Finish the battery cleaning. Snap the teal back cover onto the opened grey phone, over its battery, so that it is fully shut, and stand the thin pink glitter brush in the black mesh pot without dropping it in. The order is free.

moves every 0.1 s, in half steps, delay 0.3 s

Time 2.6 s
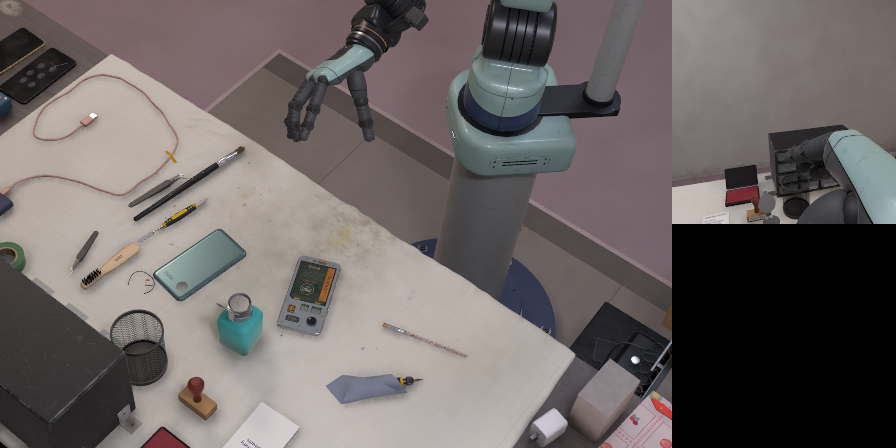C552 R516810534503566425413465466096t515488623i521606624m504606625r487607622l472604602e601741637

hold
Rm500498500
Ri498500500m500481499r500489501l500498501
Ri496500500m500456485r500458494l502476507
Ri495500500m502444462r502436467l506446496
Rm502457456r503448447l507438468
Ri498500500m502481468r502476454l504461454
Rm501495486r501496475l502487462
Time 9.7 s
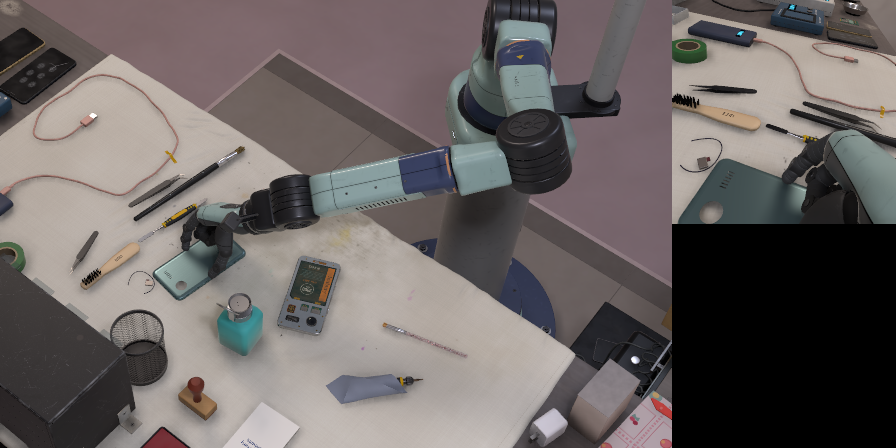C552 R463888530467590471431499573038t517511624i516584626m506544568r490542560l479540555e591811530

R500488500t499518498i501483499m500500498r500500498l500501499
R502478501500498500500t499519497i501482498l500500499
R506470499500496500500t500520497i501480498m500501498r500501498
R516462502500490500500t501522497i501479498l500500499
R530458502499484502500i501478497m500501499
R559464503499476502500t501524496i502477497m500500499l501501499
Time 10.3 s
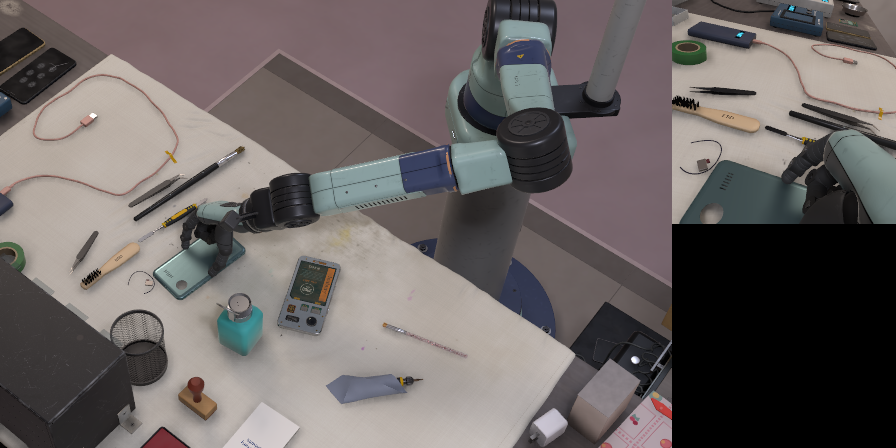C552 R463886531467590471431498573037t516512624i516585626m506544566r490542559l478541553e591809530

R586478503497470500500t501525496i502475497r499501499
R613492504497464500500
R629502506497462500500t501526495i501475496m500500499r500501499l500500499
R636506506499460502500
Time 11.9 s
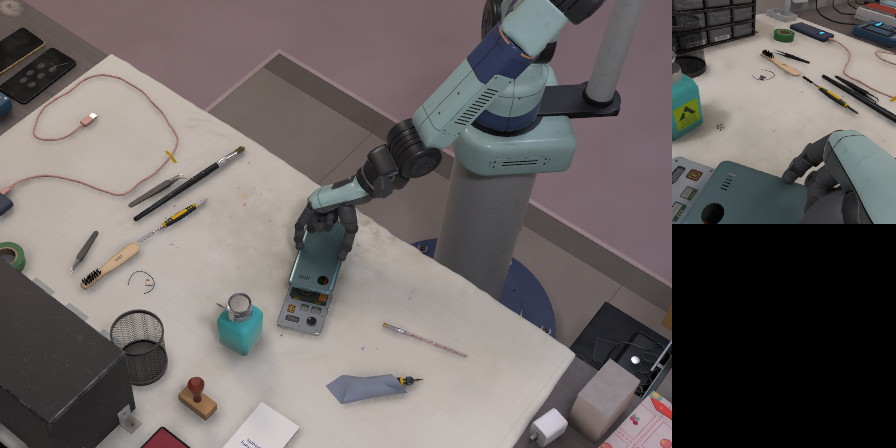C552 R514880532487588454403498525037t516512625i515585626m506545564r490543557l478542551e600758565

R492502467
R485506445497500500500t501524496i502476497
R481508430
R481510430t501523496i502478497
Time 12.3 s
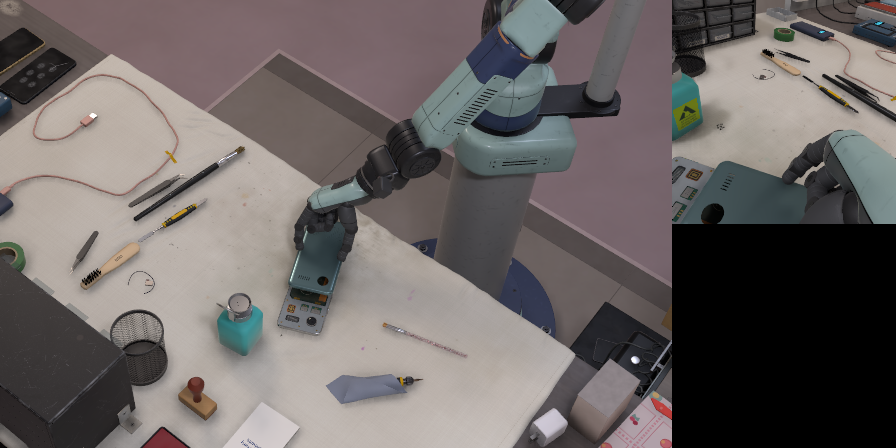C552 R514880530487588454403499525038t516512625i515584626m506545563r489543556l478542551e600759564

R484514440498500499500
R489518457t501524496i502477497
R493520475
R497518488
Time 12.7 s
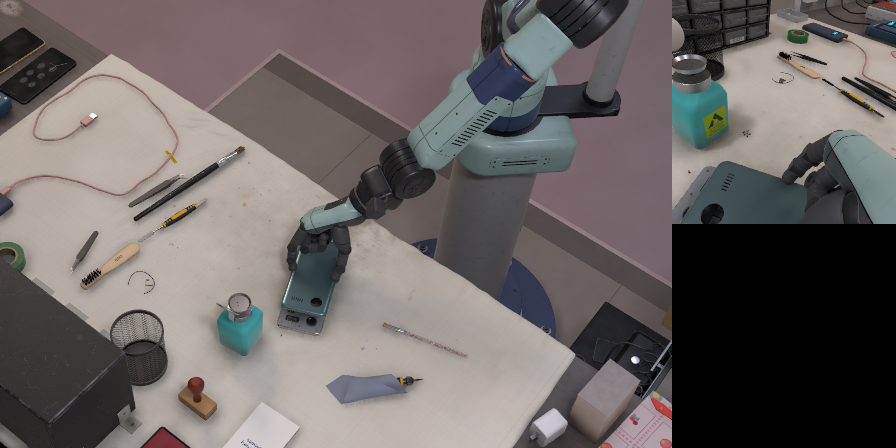C552 R511882519487588453403499525038t516512625i515584626m506545563r489543556l478542551e603765557

R499516494
R500514497t501525496i502476497
R500514500
hold
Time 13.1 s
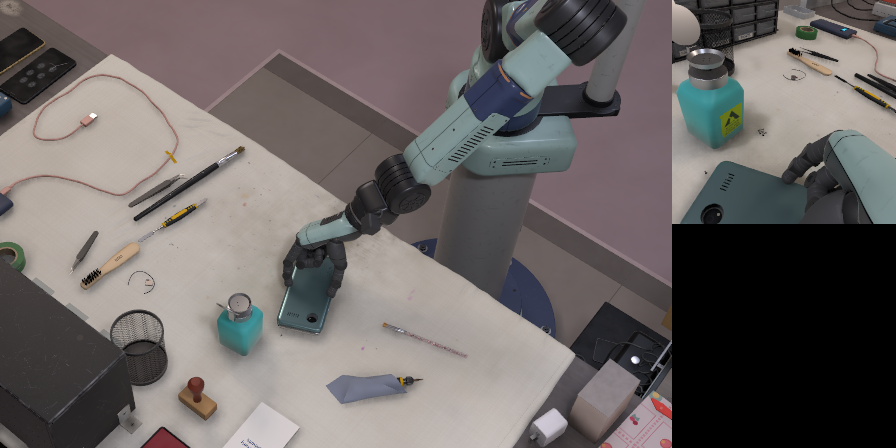C552 R510885516487587453403499525038t516512625i515584626m506545563r489543556l478542551e601768554

hold
R502508501t501526495i502475496
hold
Ri501475496
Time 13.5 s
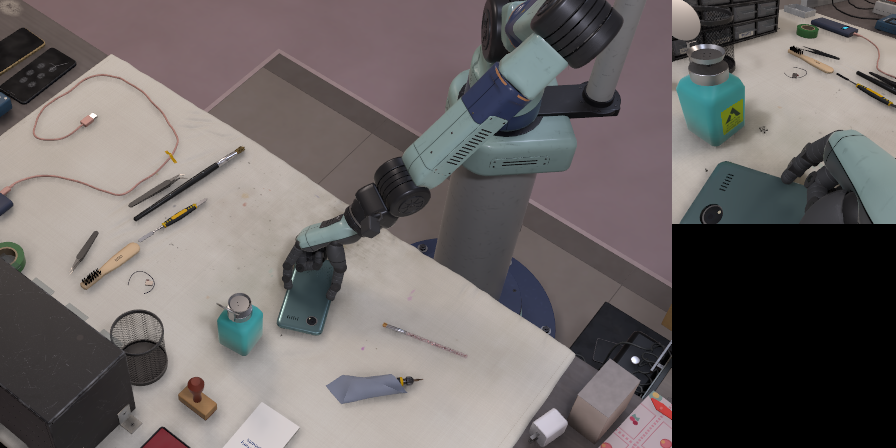C552 R510886516487587453403499525038t516512625i516584626m506545563r489543556l478542551e600768554

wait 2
R500504500
R500500500
R502498501500502500500
R502498501500504500500t500525496i501476497
R502502504
R500504503
R502506501
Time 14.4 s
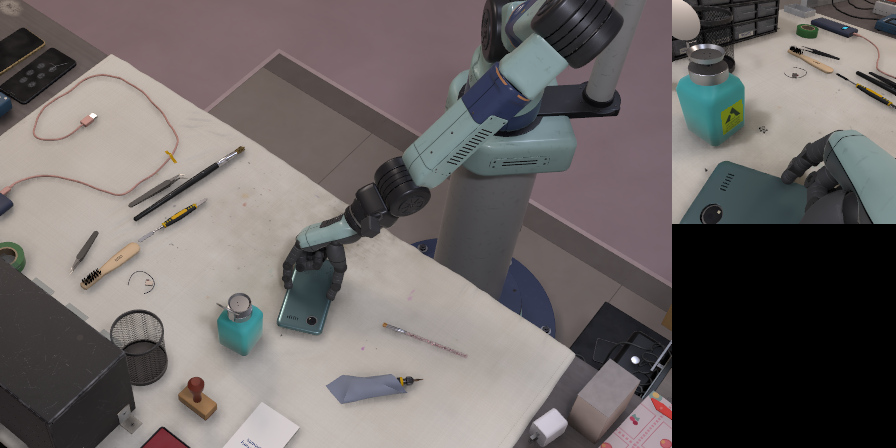C552 R510886516487587453403499525038t516512625i515584626m506545563r489543556l478542551e601768554

R500506500
hold
Rt501526495i502475496
hold
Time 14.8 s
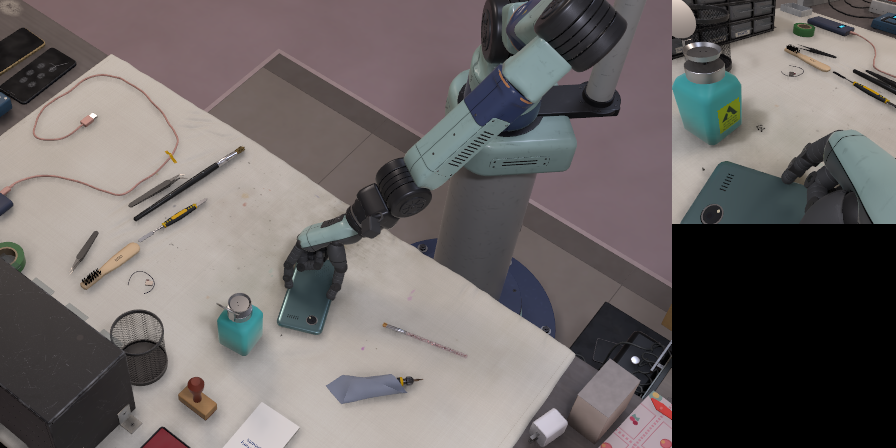C552 R510887516487587453404499526037t516512625i515584626m506545563r489543556l478542551e602769553

hold
R500508500
R500512500
R500518500501500498500
R500522500
R501524498t500525496i501476497
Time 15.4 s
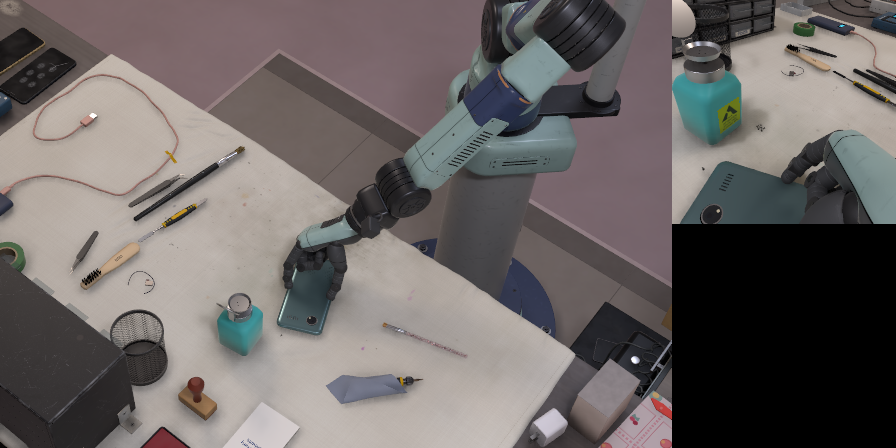C552 R510887516487587453404499526037t516512625i516584626m506545563r489543556l478542551e601769553

R501524498501500498500
Rt500524496i500478497
R502522497t499522497i500480498
Rt499523497
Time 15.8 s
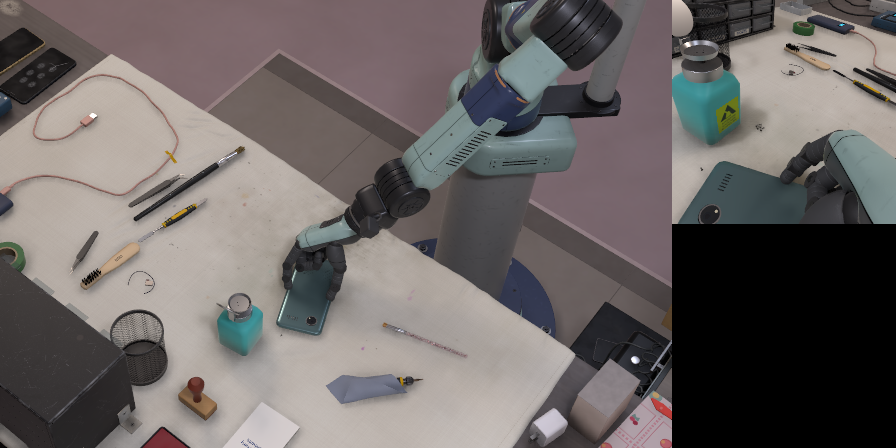C552 R509887517487587453404500527038t517511625i517583626m506545563r489543556l478542551e600769553

R502520497i500479497
R502514497t500525496i500478497
R502506497503500500500t500526496i500477497
R502500497
R504496498
R501492498
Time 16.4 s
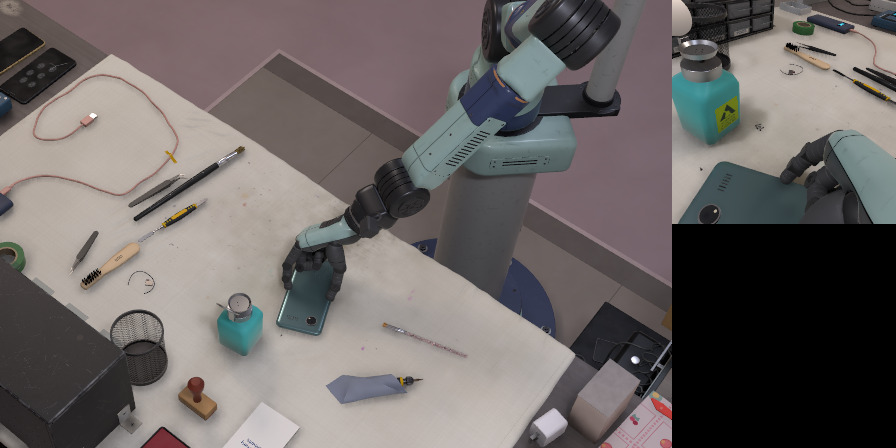C552 R509887517487587452404500527038t517511625i517583626m506545563r489543556l478542551e600769553

R500490500t501526495i502475496
hold
hold
hold
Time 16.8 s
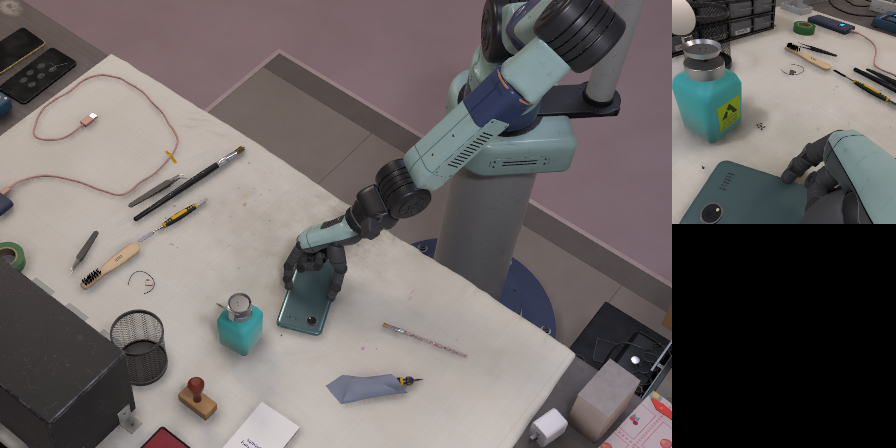C552 R510887516487587453404500527037t516512625i515584626m506545563r489543556l478542551e602769553

hold
R500502500
R500506500
R500508500
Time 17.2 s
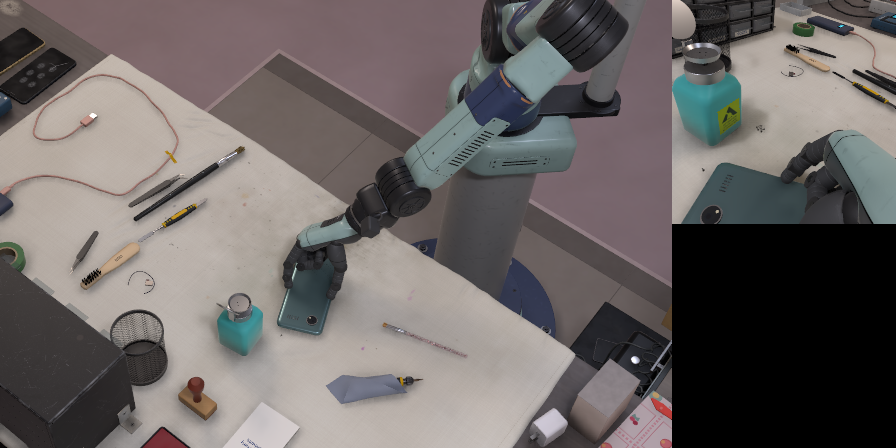C552 R510886516487587453404500527037t516512625i516584626m506545563r489543556l478542551e602769553

hold
hold
hold
Rt500522497i500480498
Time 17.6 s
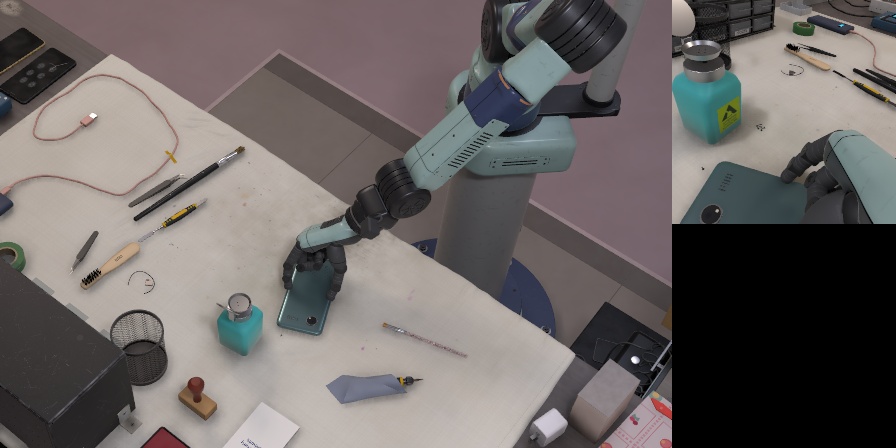C552 R510887516487587453404500527037t516512625i516584626m506545563r489543556l478542551e602770552

Rt500519498i500482499m500500501
Rt500506501i499496501m500500503r500499501
Rt500492502i499508501m500500506r500500503l500500501
Rt500480499i500520497m500500506r501497506l501498505
Rt500479498i500521497m500500506r500499505l501498507
Rt499481496i500513497m500500506
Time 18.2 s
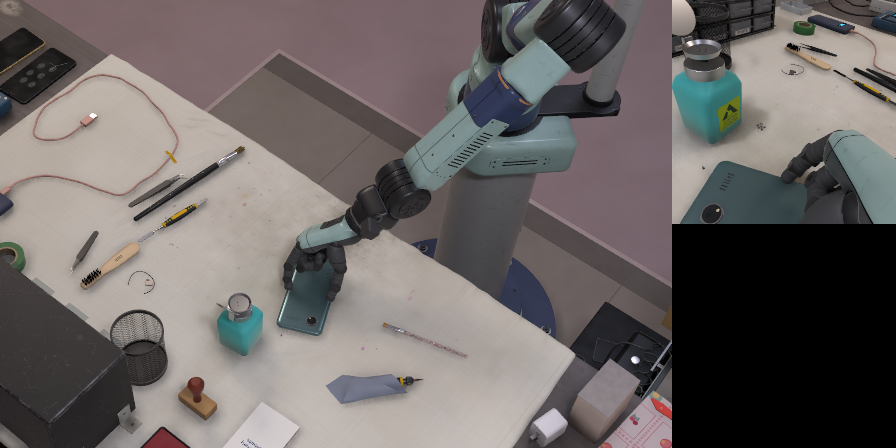C552 R510887516487587453404500527037t515512625i516585627m506545564r490543556l478542551e602769553

Rm500499505r500500502l500499504
Rt500495499r500500502l500500502
Rr500500502
R500488500t500515502i500490501r500499503
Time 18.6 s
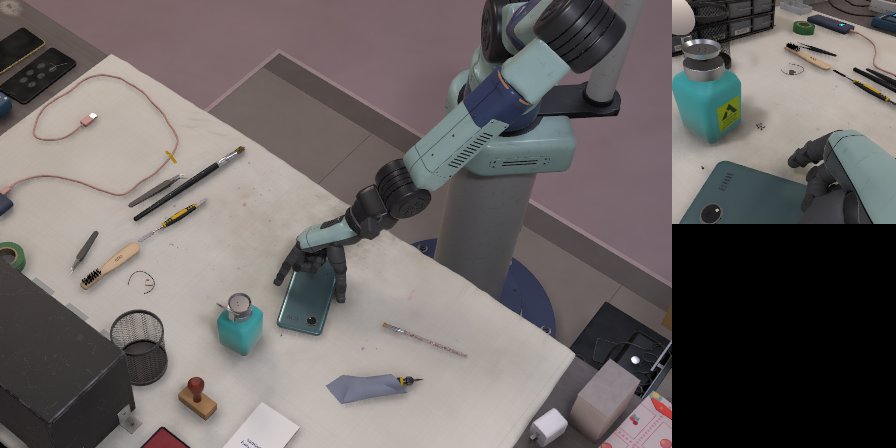C552 R510887516487587453404500527069t515491624i515605624m506544572r490541562l479539558e602769552

R503466500500498500500t500517501i500488501
R506450499500492500500t500513501i500488500
R508450496502478501500t500507496i500490491
R512458494503466500500t501509490i500489485
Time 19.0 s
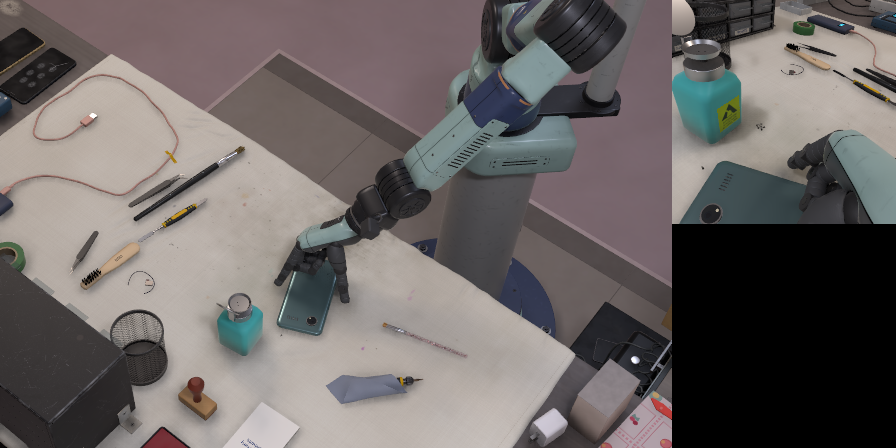C552 R510886516487587453404500527061t515495625i515598626m506543574r490540565l478539559e603769553

R514462490503458500500t501512483i501490483
R521464488502454501500i501491490
R524468487502452501500t500510491i501490496
R528472485500450500500t500510496i501490499
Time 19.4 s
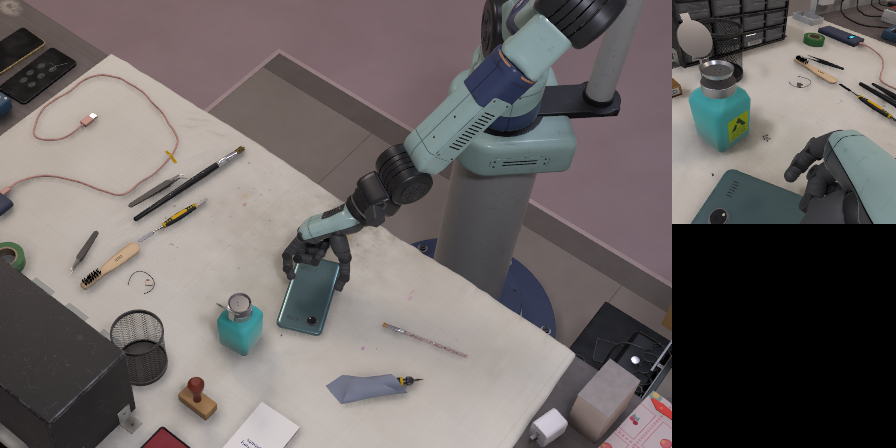C552 R512879516493588453401499514037t516510619i515581615m506543574r490540566l478539560e595759564

R530478482501450498500t501510499i501495500
R533482482501450498500t501509500i501495500
R537488480503452500500t500498500i501497499m500500499
R536492481503452500500i500496500m500501500
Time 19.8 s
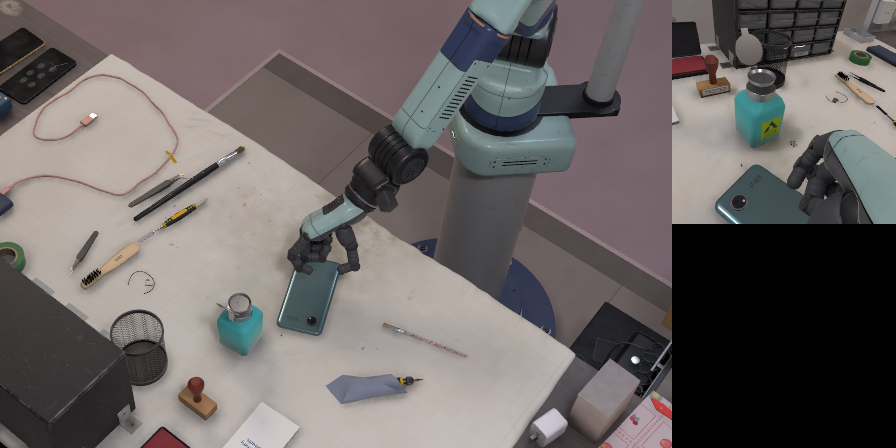C552 R515874514503589454400499491021t516520607i517571608m506543574r490540566l478539560e584752576

R534498480503452500500t500499500i500498500m500501500
R530502482502450501500t500503500m500500501
R530508482502450501500
R529510484500450500500t500502499i500497499m500499500
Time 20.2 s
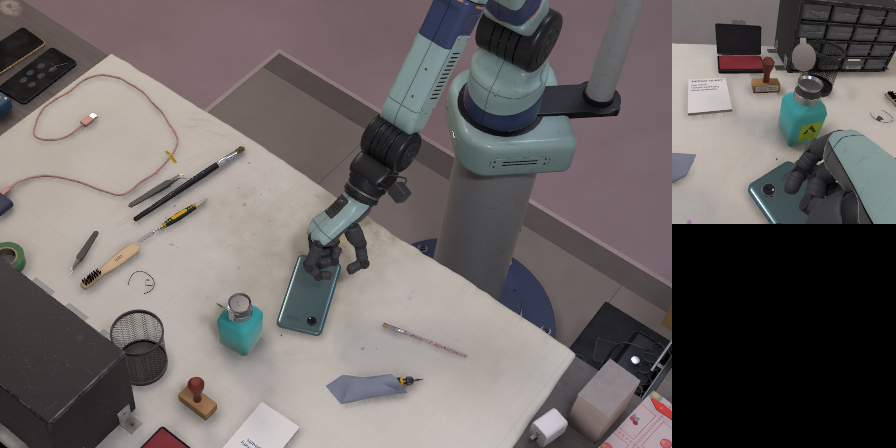C552 R522872511516589458407499463016t517524607i518566607m506544574r490540566l478539560e572749589

R529512484500452500500t501506497i501493497m500500497r500501498l501500498
R529512484500452500500t500501499i500499499m500500499r500501500l501500500
R528512481502452501500t500501501i499502501m500500501
R527514483502452501500i499504502m500500502r500500501l500500501
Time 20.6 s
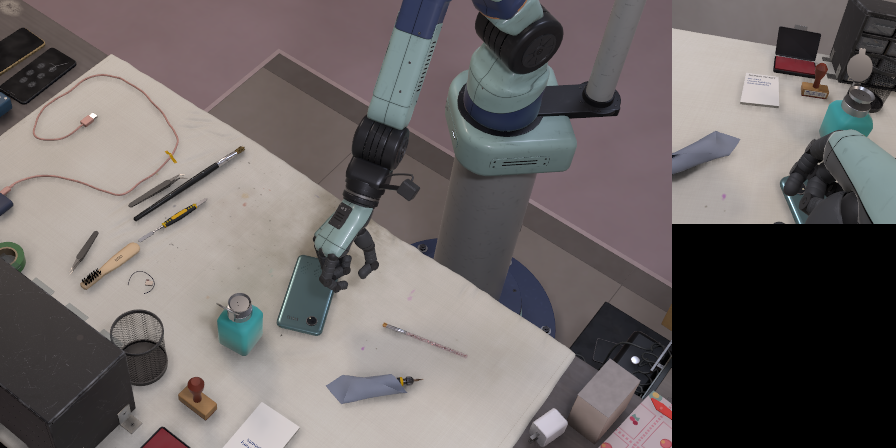C552 R528873508527590467423500436011t517527606i518564607m506543574r490540566l478539559e551754602

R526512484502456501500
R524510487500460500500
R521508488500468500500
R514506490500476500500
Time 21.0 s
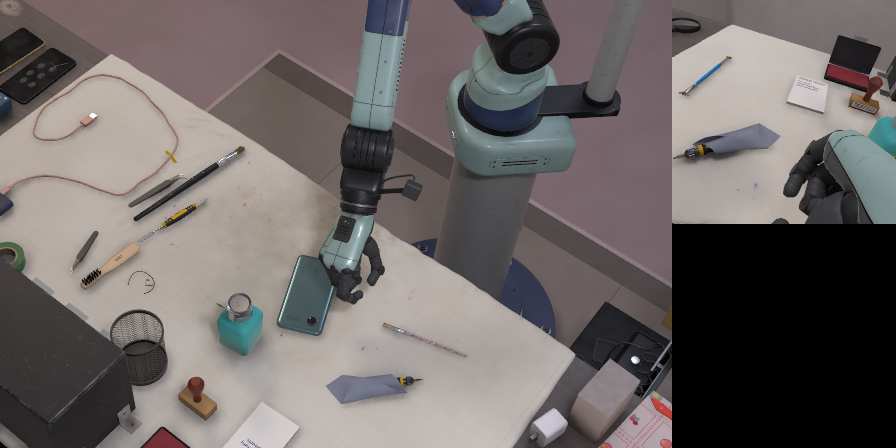C552 R533875505534591476444500417010t517529607i518564608m506543574r490541566l479539559e533766612

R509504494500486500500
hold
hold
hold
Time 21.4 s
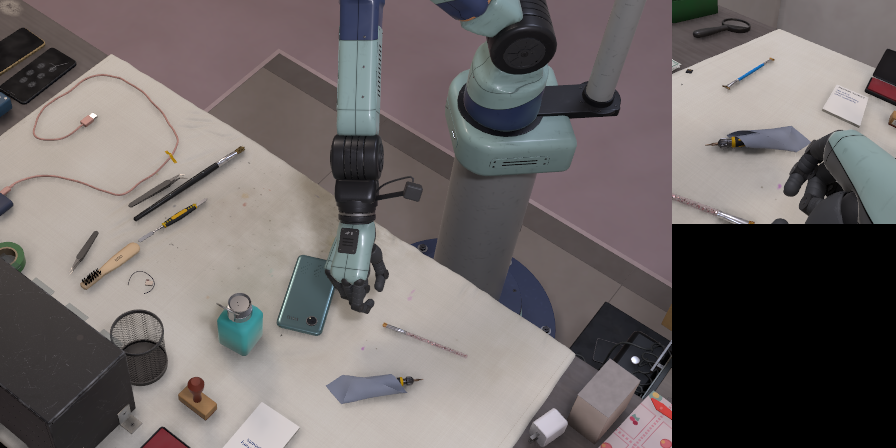C552 R536876504537591483459500409010t517529607i517565608m506543574r490541566l479539560e524775617

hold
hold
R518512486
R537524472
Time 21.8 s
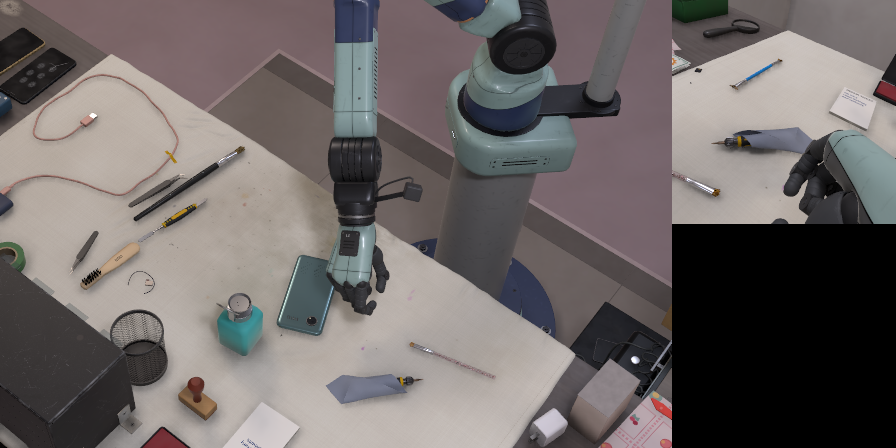C552 R537876504538591484461500408010t517529607i517565608m506543574r490541566l479539560e523777618

R560538457
R569544451
R569544451500502500500
R561538455
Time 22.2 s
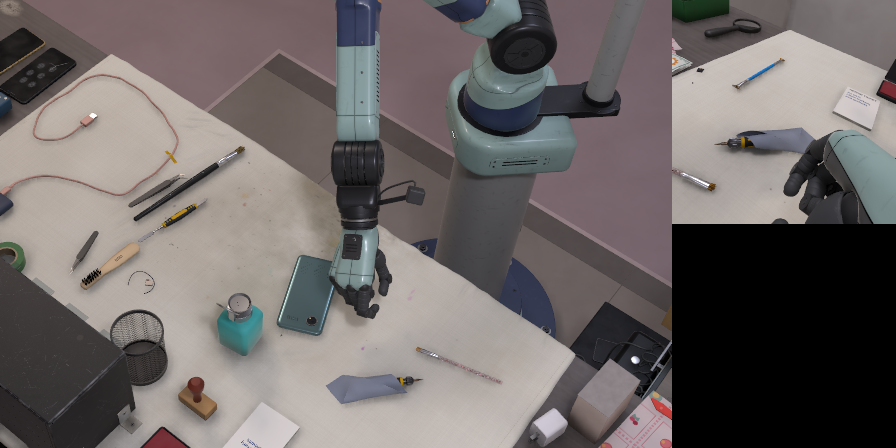C552 R540879501538591484461500408010t517529607i517565608m506543574r490541566l479539560e525775610

R546532467
R533528474
R520526485
R514526490
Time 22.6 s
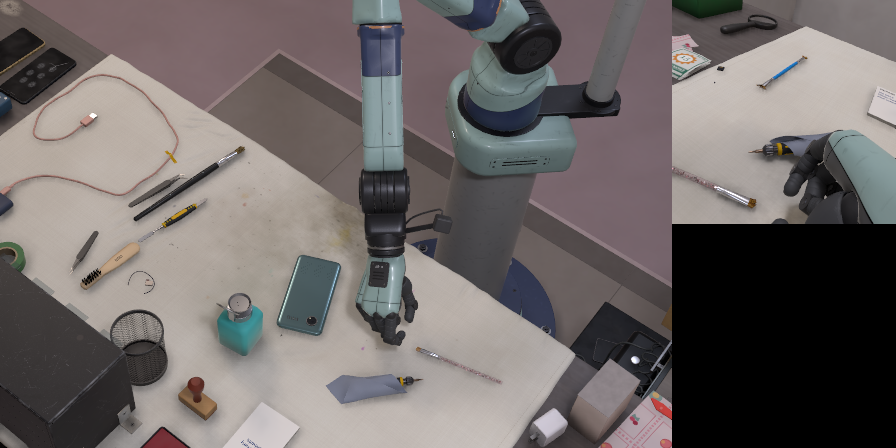C552 R550885494538591484461500408010t517529607i517565608m506543574r490541566l479539560e532772596

R509526494
R508526496
R504518498
hold
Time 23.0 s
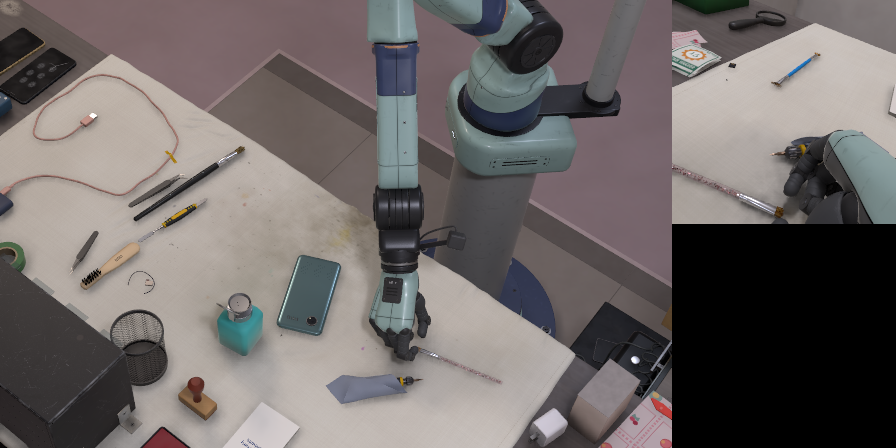C552 R555890491538591483460500408010t517529607i517565608m506543574r490541566l479539560e537772586

hold
hold
R501480498
R505462496
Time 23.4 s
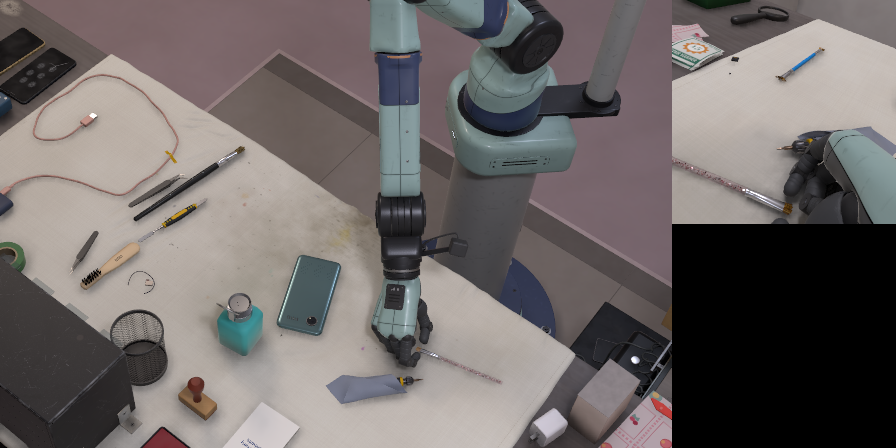C552 R556893490538591483460500408010t517529606i517565608m506543574r490541566l479539560e537772584

R511464491
R515484486
R514510488
R507522493
R504526498
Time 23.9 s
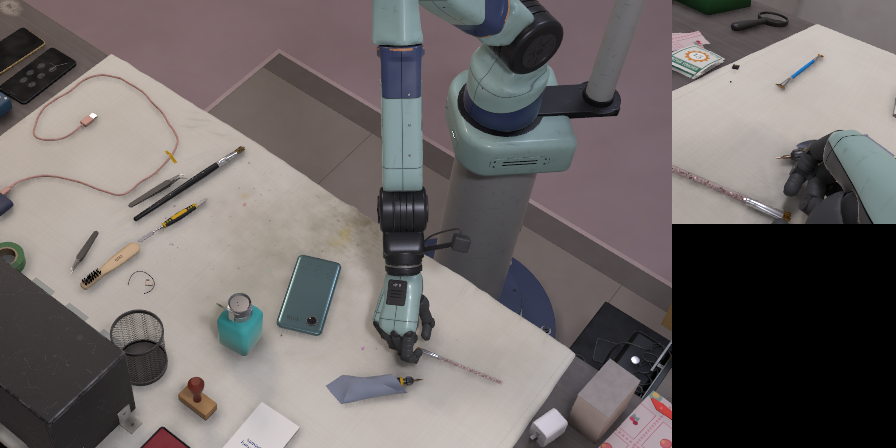C552 R556888489538591483460500408010t517529607i517565608m506543574r490541566l479539560e538770586

R503526500
hold
R501510498
hold
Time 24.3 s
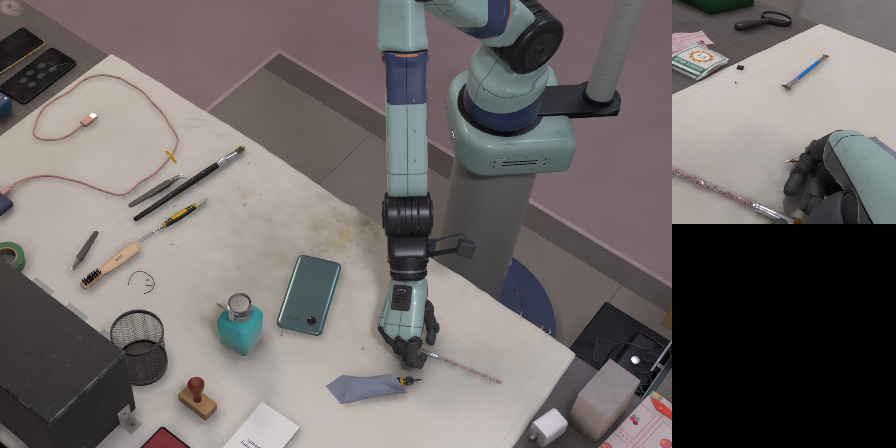C552 R558891488538591483460500408010t517529607i517565608m506543574r490541566l479539560e540771582

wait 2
Rt500505500i501495500
hold
Ri501495500
Ri500495500
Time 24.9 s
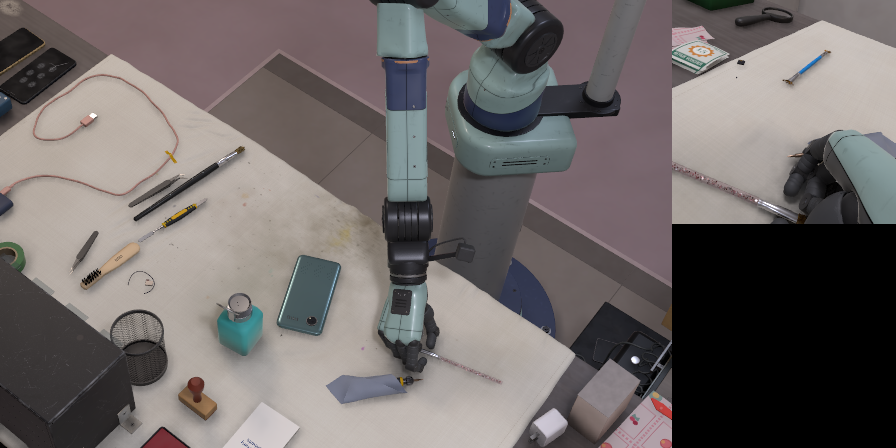C552 R558893488538591483460500408010t518529606i518565608m506543574r490541566l479539560e540772581

Ri500495500
Rt499497500i500495500
Ri501495500
Ri501495500
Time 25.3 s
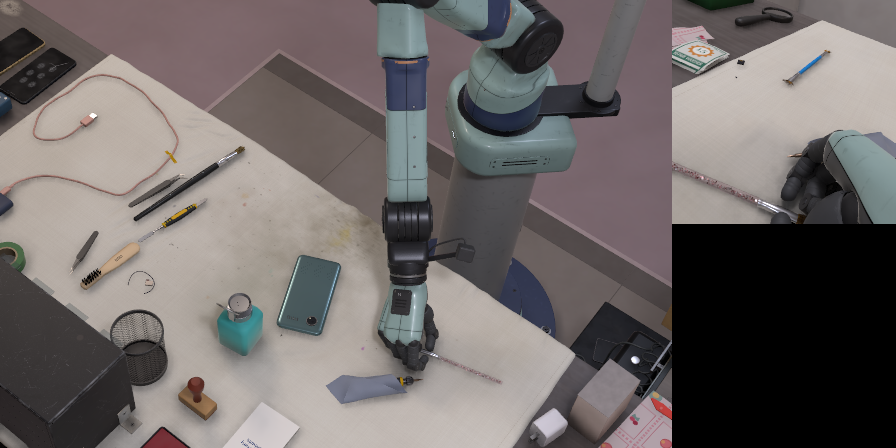C552 R558893488538591483460500408002t518534606i519559608m506543574r490541566l479539560e540772581

Rt500502500i500499499m500500499
Rt500505499i500498498m500500497r500500497l500500497
Rt500506499
Rm500500497r500500497
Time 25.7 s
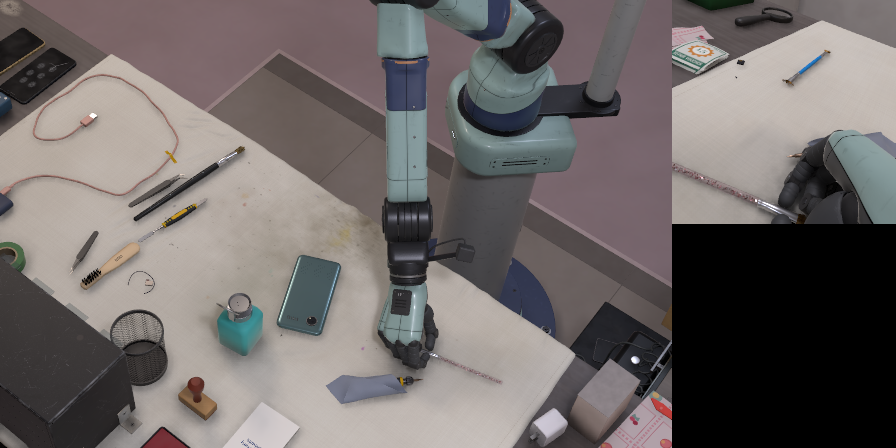C552 R558893488538591483460500408001t518532606i519553608m506543574r490541566l479539560e540772581

Rt500502499m500500497r500500497l501501498
Rm500500497l501501498
Rm500500497r500500497l500501498
Rt500501500r500501498
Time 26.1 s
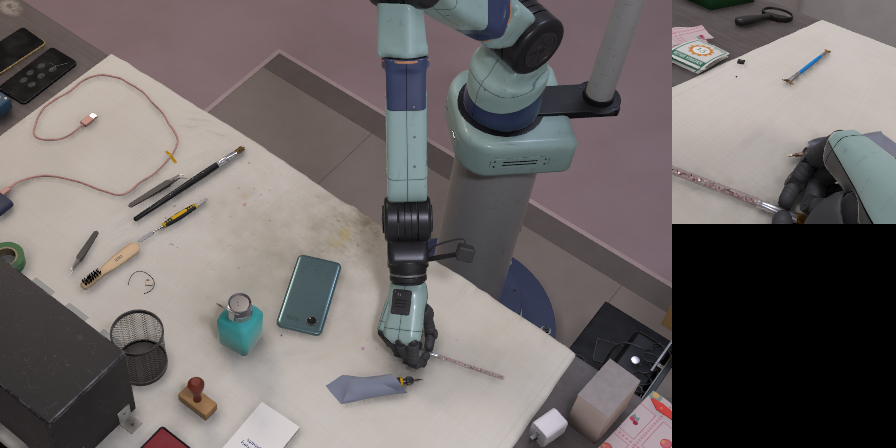C552 R558893488538591483460500408000t518535606i519553607m506543571r490540563l479539557e540772581

R500500500
R500494500r500501500
R500486500
R500480500
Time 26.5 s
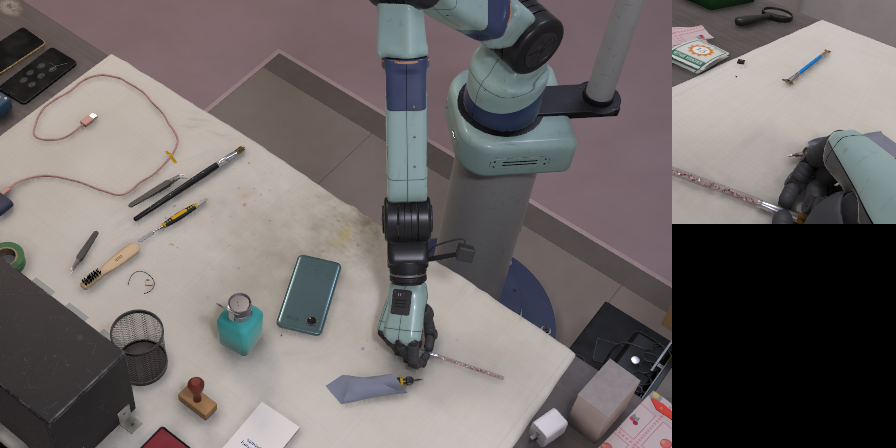C552 R558893488538591483460500408000t518535605i519553607m506544568r490541560l478541555e540772581

R500476500
R502476501
R502474501
R500468500
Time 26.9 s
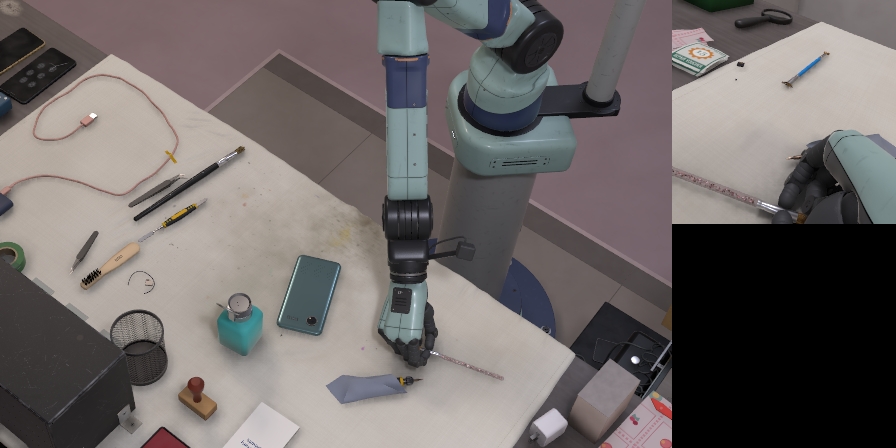C552 R558891488538591483460500408000t518535606i519553607m506543568r490541560l478541554e540770582

R500458500
R500450500
R500448500
R498462499
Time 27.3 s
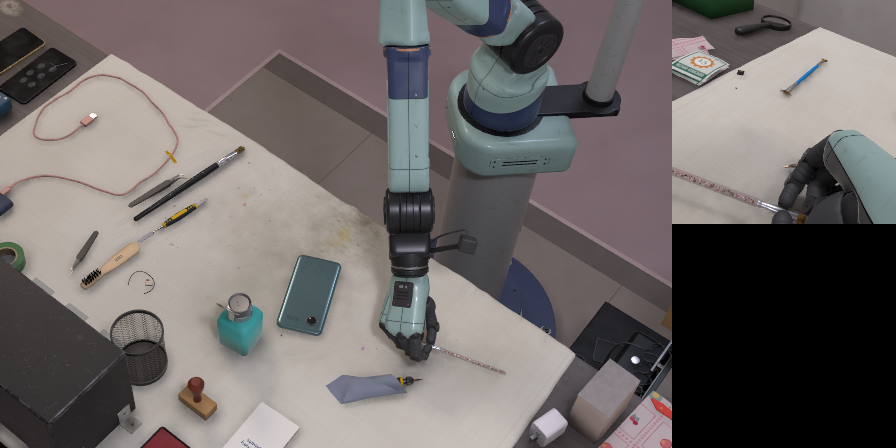C552 R558886488538591483460500408000t518535606i519553607m506543568r490541560l478541554e540768586

R500478500
hold
R500498500
hold
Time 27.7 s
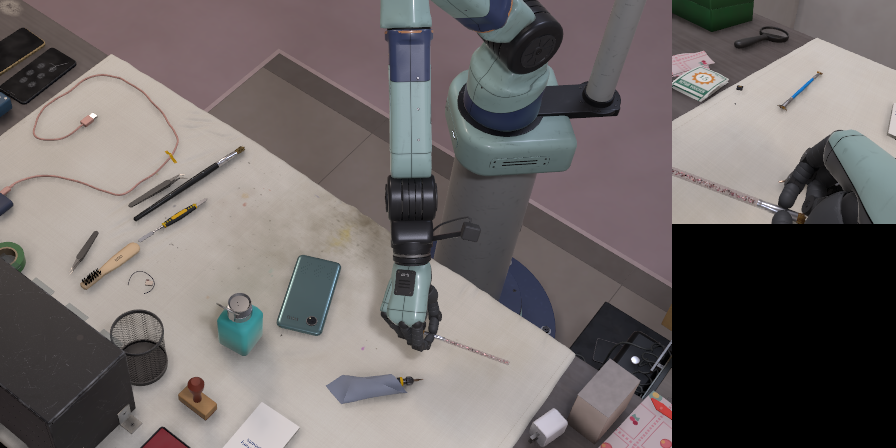C552 R558879488538591483460500408000t518535606i519553607m506543568r490541560l478541554e541766591

hold
R481482496499496504500
R460462494499494512500
R435438491499490519500e470504552
R422422489500486524500e467508560
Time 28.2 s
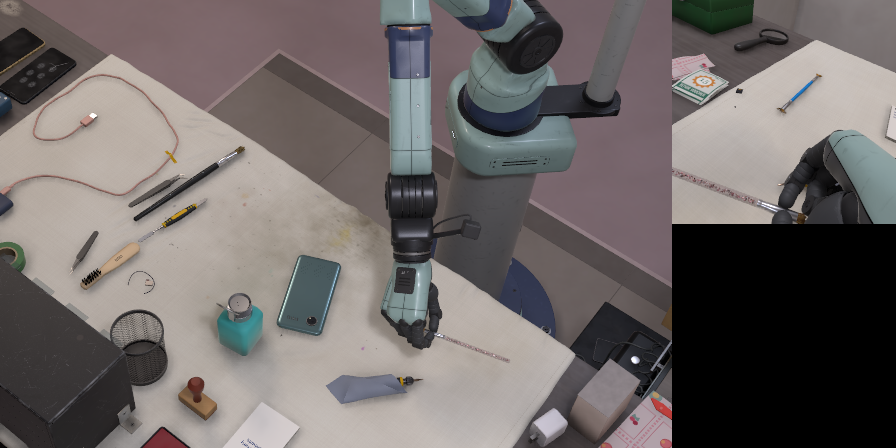C552 R558878488538591483460500408000t518535606i519553607m506543568r490541560l478541554e540766591

R409412487497484528500e462514564
R403406485498484530500e467516557
R401404484497482535500
R402402482497480539500
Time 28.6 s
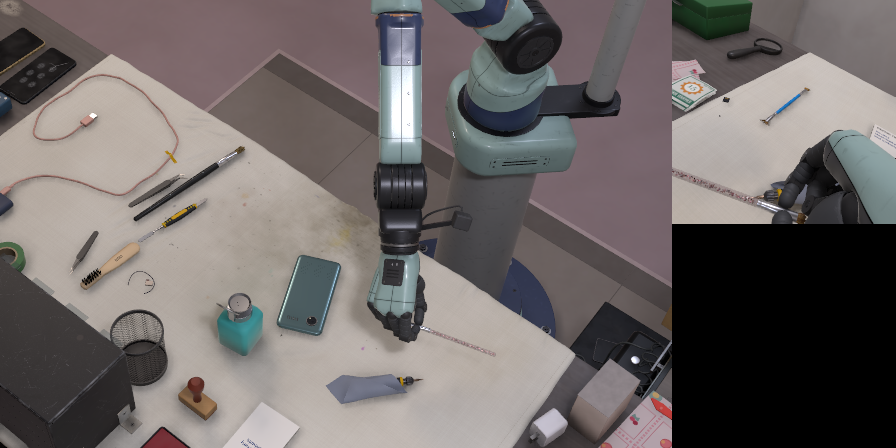C552 R549870487531594485465496406000t518535606i519553607m506543568r490541560l478541554e537766598

R402402482497476542500
R402402482497476542500
R402404482497476542500
R400406482496478544500
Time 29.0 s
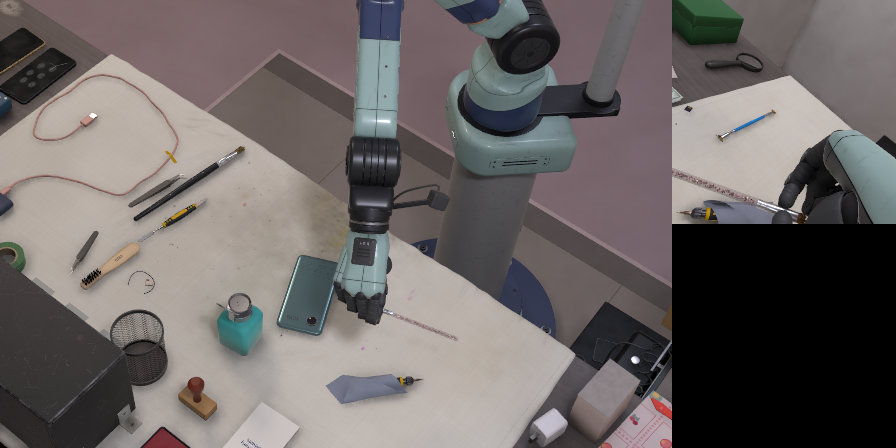C552 R533854484513598485477489403000t518535606i519553607m506543568r490541560l478541554e532768606

R398412484496476544500
R393422485496476544500e470532503
R389436487496476544500e466540500
R385450489496478544500t500503499i500498500e465544497
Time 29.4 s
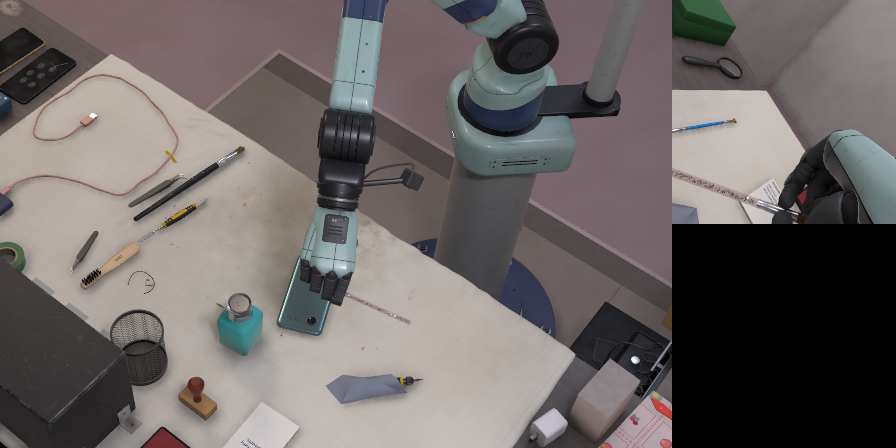C552 R513836480488598483496483402000t518535606i519553607m506543568r490541560l478541554e528771609

R383464492496478544500e463548496
R379474494497478545500t500504498i500497499m500501499r500500499l500500499e462556495
R376482495497476545500t501504498i501496498m500501498
R373484495497476545500r499501498l500500498
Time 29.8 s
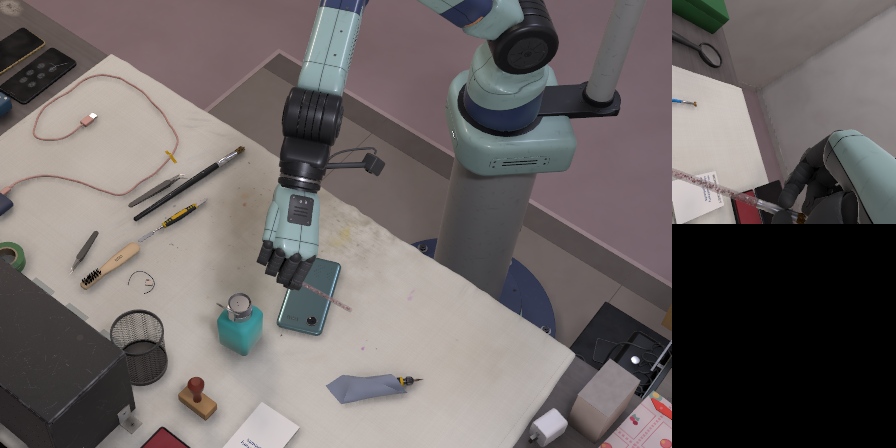C552 R496826478470593479512482402000t518535606i519553607m506543568r490541560l478541554e524776609

R373488495496476544500m500500498
R373488495496476544500
R373490495496476544500t500505498r500500499
R376496498496478544500
